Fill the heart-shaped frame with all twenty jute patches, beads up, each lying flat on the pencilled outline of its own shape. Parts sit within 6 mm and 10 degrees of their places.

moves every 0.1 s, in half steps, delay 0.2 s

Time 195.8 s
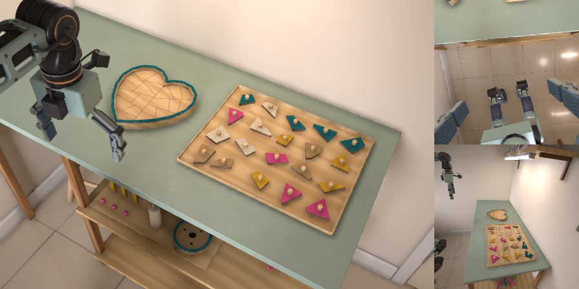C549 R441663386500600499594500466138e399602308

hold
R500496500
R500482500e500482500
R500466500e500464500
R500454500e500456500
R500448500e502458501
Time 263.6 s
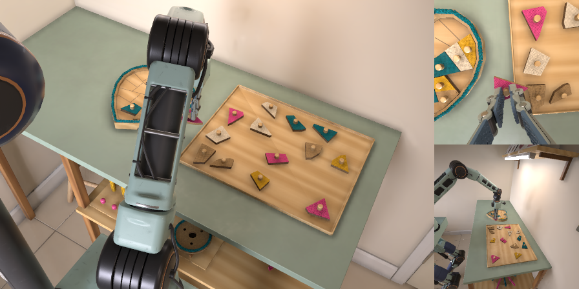C549 R486718470500600499596500473013e488605390

R433510553500454500500
R454516536502468501500
R472522522502480501500
R489520509502490501500
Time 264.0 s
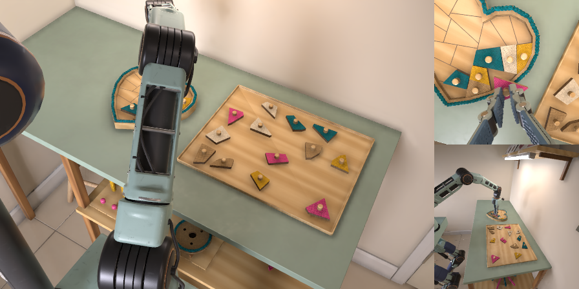C549 R469720482500600499599500513013e482616400

R496516505
hold
R500502500
hold
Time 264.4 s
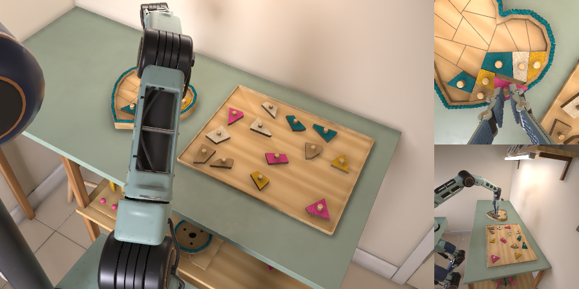C549 R467723484500600499598500519013e481620403

hold
R502504501
R502508501
R502514501
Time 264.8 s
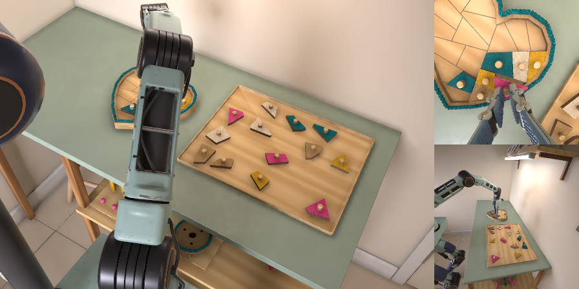C549 R467724484500600499598500519013e481620403

R500516500501498498500
R500516500
R500516500
R500516500
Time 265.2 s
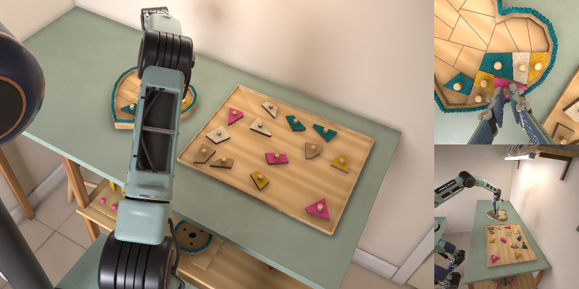C549 R467727484500600500598500520013e481621404

R500514500
R500512500
R500510500
hold
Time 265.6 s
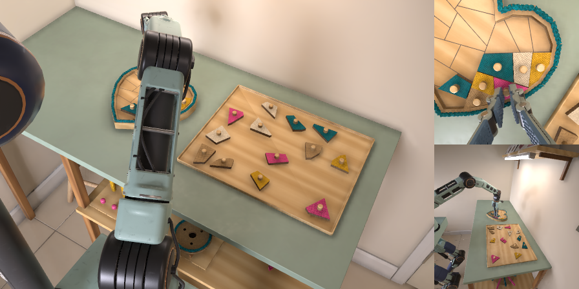C549 R467730484501600500598499520013e481623405

hold
R500504500500500500510
R500504500500500500509
hold
hold
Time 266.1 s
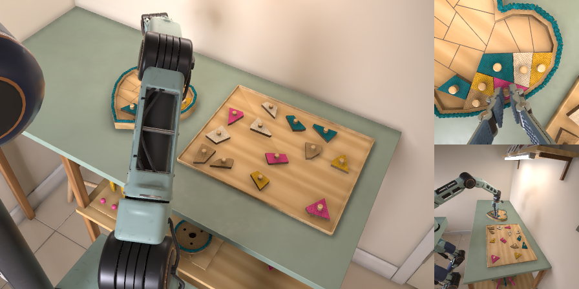C549 R467730484500600500598500520014e481623405

R500494500
R500484500
R504474498
R508464496
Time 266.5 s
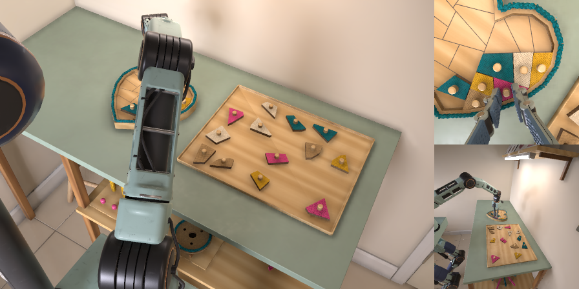C549 R467731484500600500598500520022e481623405

R520460492500498500504
R541462488502496501500
R568470477503494502500
R592484468506490502500
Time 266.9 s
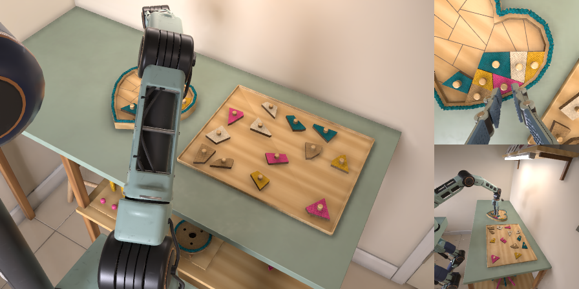C549 R469723484501600500598499521023e482619403

R610496463506488502500
R622500460506486502500
R631500459506486502500
R629498457508486503500
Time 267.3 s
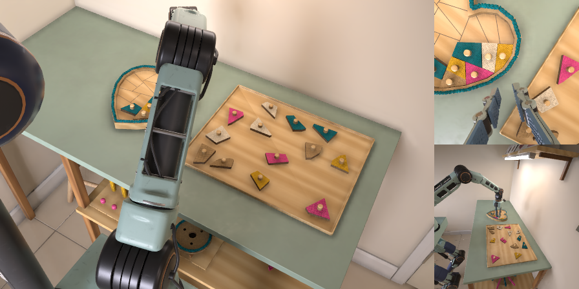C549 R488719478499600504596500527026e492611394

R626500458508486503500e575492453
R630500456506486502500
R629500457506486502500
R628500459508486503500
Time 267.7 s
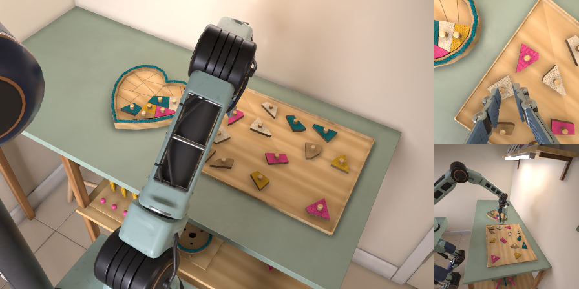C549 R516719469496599510593500538026e508607384

R629500457506486505500
R628500459506486505500
R628500459505486504500
R626500458506486502500
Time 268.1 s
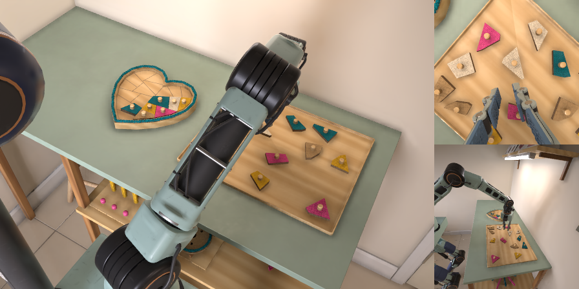C549 R544719459492599515588500547026e523609374

R625500459508486503500
R624500461506486505500
R615504464505488504500
R598514470505490504500
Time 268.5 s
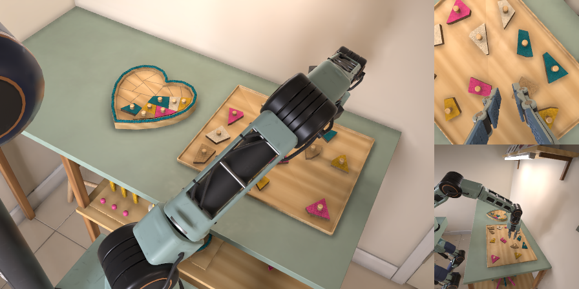C549 R572719450487597518582500557026e537618367

R574524477504492501500
R548532485503494500500
R525530493
R511526498500500500500
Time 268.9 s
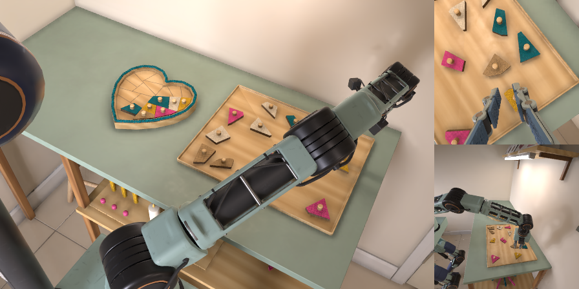C549 R594722443482596521577501563026e547633365

R503516502
R499508502
hold
hold
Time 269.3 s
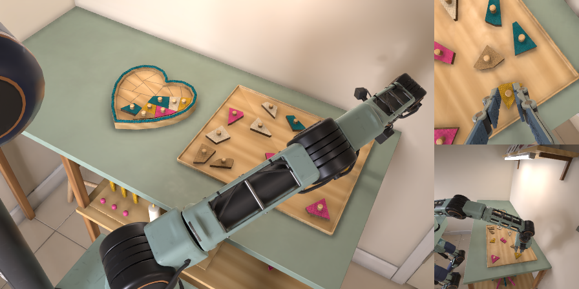C549 R597727442481596521577501564026e549639366

hold
R501504498
R503510500
R503518500
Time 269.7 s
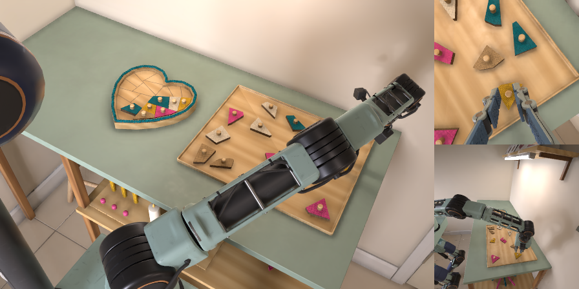C549 R597727442482596521577501564026e549639366

R500522500
R498522499
R500518500
R502512501
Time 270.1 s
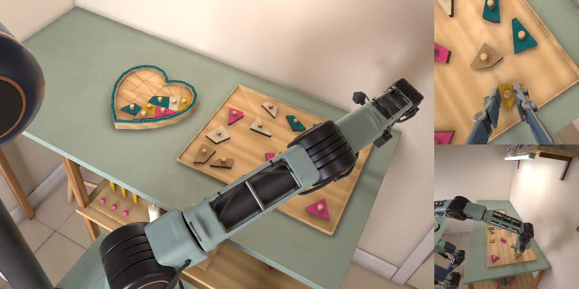C549 R597731442482596521577501564026e550641367

R500506500
hold
hold
R502500501
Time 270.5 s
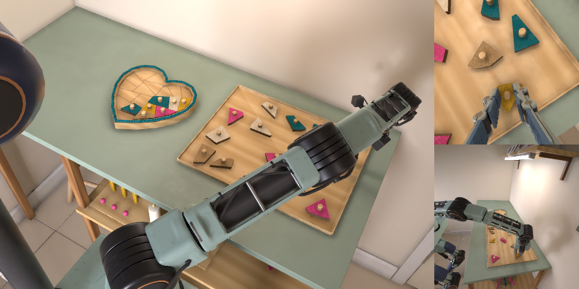C549 R597734442482596521577501564026e550642367

R502500501500500500474
R500502500
hold
hold
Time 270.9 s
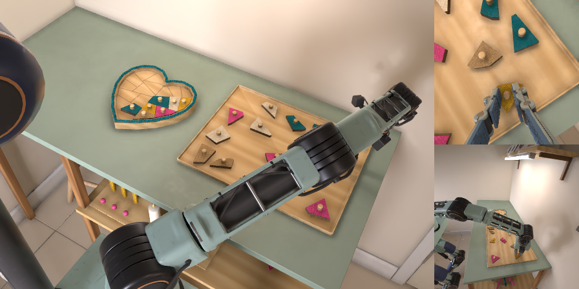C549 R598734442482596521577501564018e550642367

hold
hold
hold
hold
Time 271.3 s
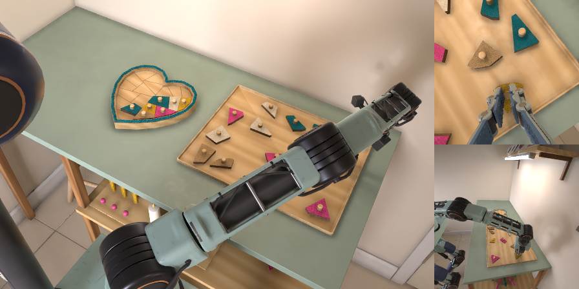C549 R598734442482596521577500564013e550642367

R500490500
R500478500
R500464500
R498454499
R498450499
R499450502
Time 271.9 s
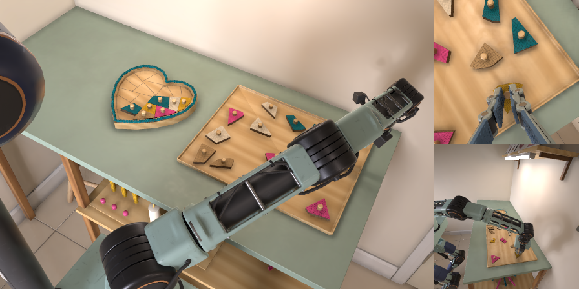C549 R598729442482596521577500564013e550640366

R499462502
R500472500
R500486500
hold
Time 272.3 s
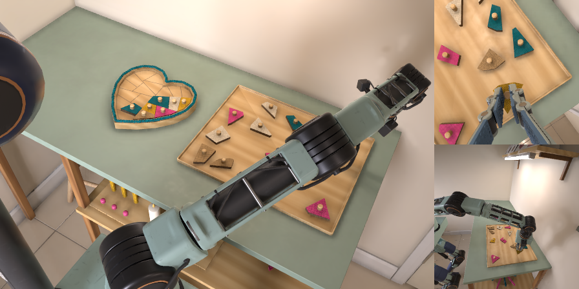C549 R597719442482596521577500564013e548636366

hold
hold
hold
B500503500
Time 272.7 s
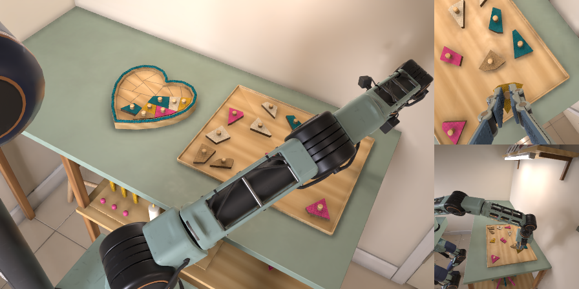C549 R597718442482596521577501564013e548635366

B499508500
B499514500
B499519500
B500524500
B500528500
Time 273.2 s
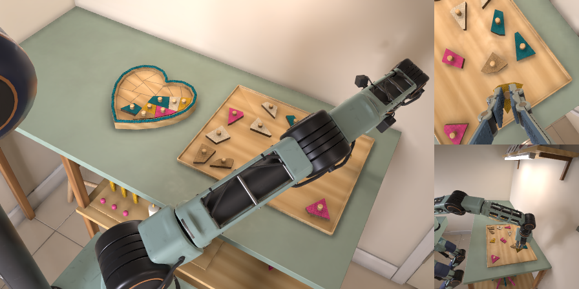C549 R595718443482596521577501564013e545635367

B499531500
B498533500
B499535500
B499536500
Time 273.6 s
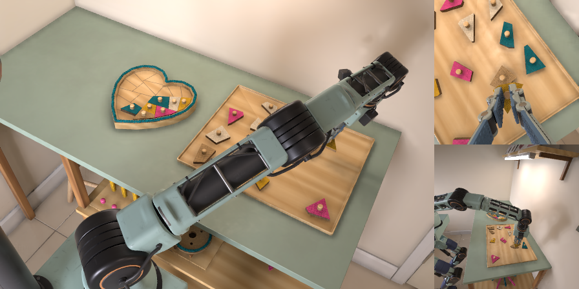C549 R584718449482596521577501564013e535635373

B499536500
B499534500
B499533500
B499530500
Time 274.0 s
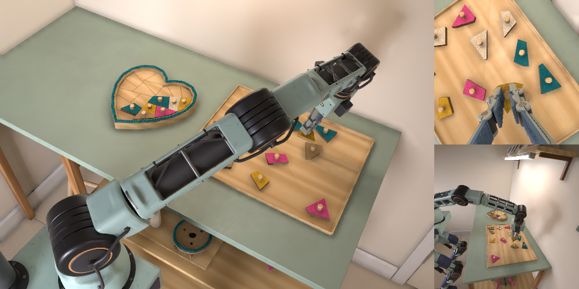C549 R571718456482596521577501564013e521635381

B499527500
B499523500
B499518500
B500513500
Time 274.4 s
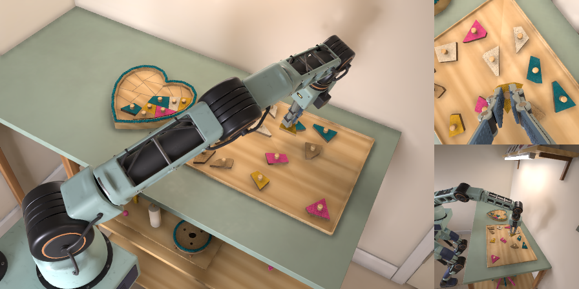C549 R559718463482596521577501564013e509635387

B500507500
hold
hold
hold
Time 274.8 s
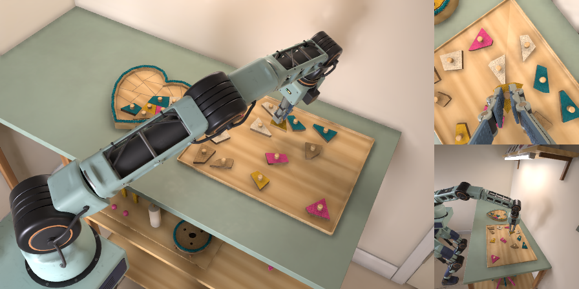C549 R553718466482596521577501564013e504635390

hold
hold
R496500502500502500500
R490498507500506500500
R474498516500514500500
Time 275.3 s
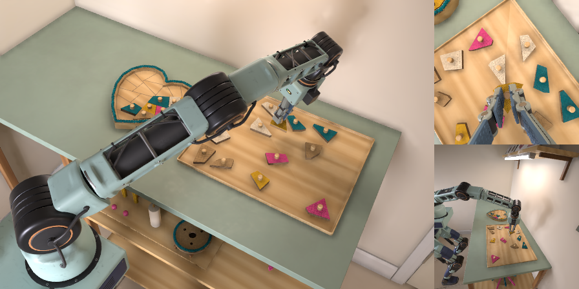C549 R554718465482596521577501564013e504635390

R457498526500524500500
R435498539500536500500
R415498552500546500500
R402500560498552499500
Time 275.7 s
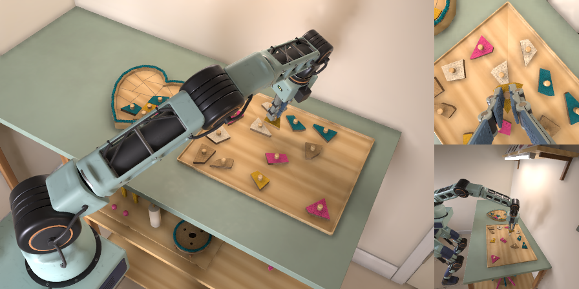C549 R548717469484596523583501556013e502629389

R397500564498556499500
R393498566500558500500
R394498565500558500500
R393498566500558500500
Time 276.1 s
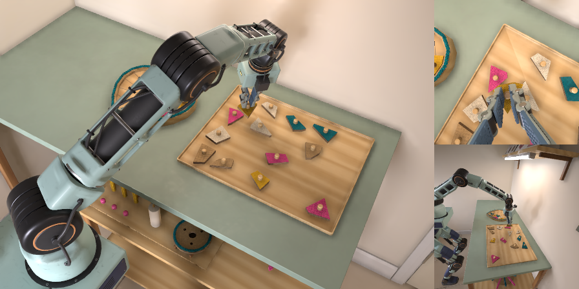C549 R528717482494596526598500521013e489615394

R395498567500558500500
R396498566501558498500
R394498569503560500500
R392498568500560500500
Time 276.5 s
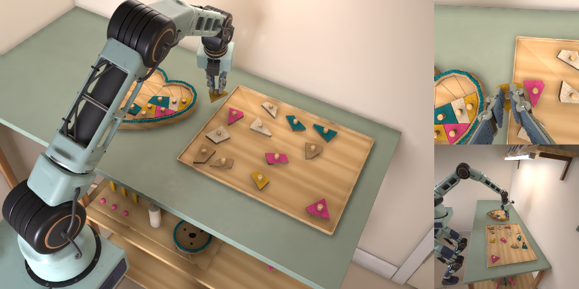C549 R505717496506596526597500478013e470608405

R396500566500558500500
R395500567500556500500
R400500564500554500500
R410504556502548501500
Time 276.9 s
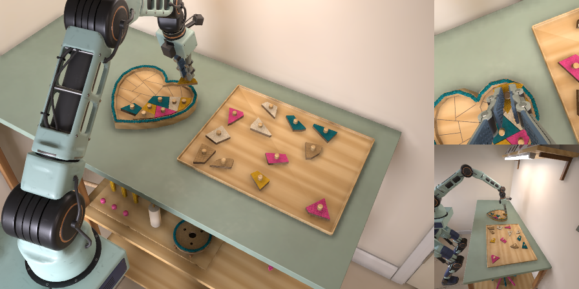C549 R481717511517596521578500438013e448611419

R425508547503540500500
R451514531503528500500
R469518519500518500500
R487518511
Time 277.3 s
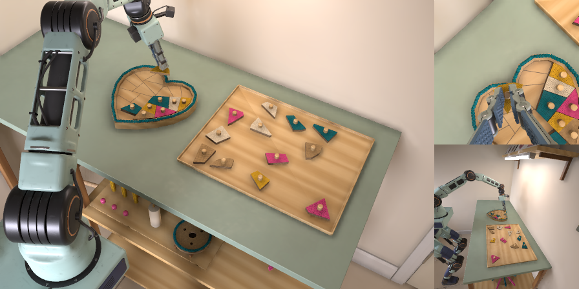C549 R462718523524596513551499414013e433624429

R495514504502502501500
R499508502
R500502500
hold
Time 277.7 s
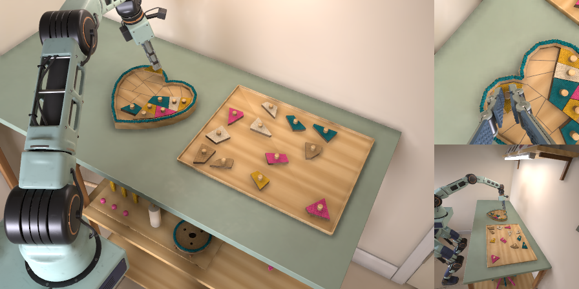C549 R458722525525596511544499410013e431630433

hold
R500504500498500499500
R500512500
R500518500
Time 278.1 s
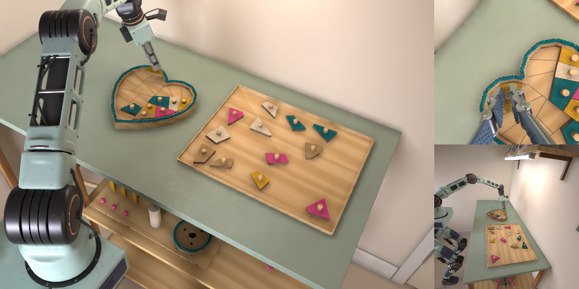C549 R458722525525596512544500410013e431629432

R502522501
R502522501
R500520500
R500514500
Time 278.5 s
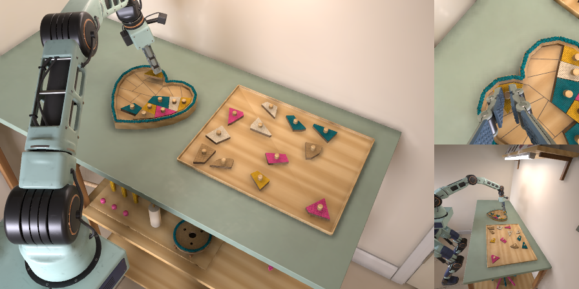C549 R458726525525596511544499410013e430632433

R500514500
R500512500
R500510500
hold
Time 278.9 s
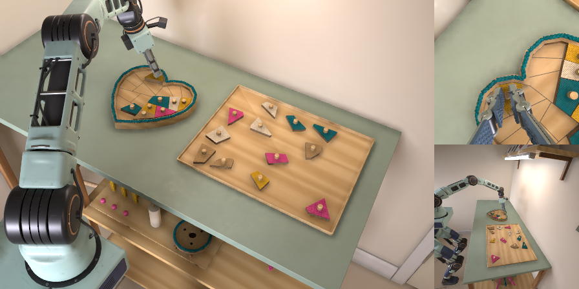C549 R458729525525596511544499410013e430633434

hold
R500502500500500500510
R500502500500500500509
hold
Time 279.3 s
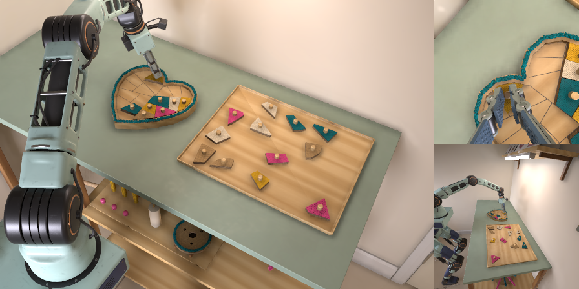C549 R458730525525596511544499410013e430634434

hold
hold
R500492500
R500482500
R502468497500498500500
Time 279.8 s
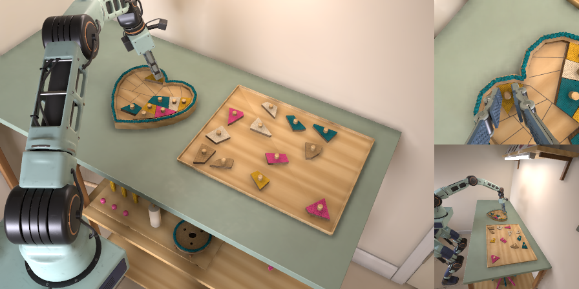C549 R458730525525596511544499410022e430634434

R507460490499494502504
R519460474496486505500
R532466459494474508500
R551476443493462510500
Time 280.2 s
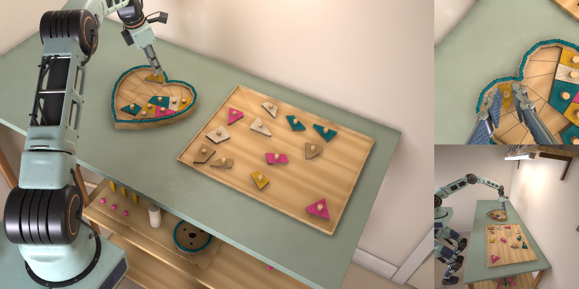C549 R459723524524596512547499412024e431630433

R563488430489452512500
R574498421485446514500
R583502419483442513500
R587502424482440512500
